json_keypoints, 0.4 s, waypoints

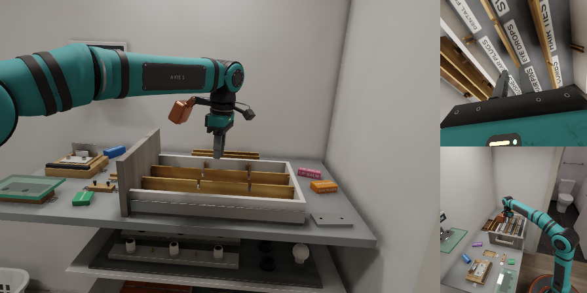R 633 -378 114, 1 5 -100, -98 18 0, 22. Base. Camera -139 -471 398, 94 11 -32, 13 -99 3
{"arm": {"points": [631.7, -383.9, 233.4, 653.4, -381.8, 113.5, 611.6, -374.0, 113.6]}, "base": [0.0, 0.0, 0.000]}

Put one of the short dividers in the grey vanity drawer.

{"arm": {"points": [637.5, -382.1, 251.3, 665.0, -382.7, 132.6, 633.5, -354.2, 132.8]}}
